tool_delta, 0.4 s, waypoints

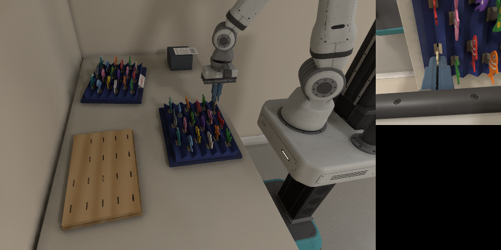R 127 493 725, 1 100 1, -98 1 -20, 1. Base. Camera 590, 4 65 76, 100 -6 0

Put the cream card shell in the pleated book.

R500500524500500499499 B500500500
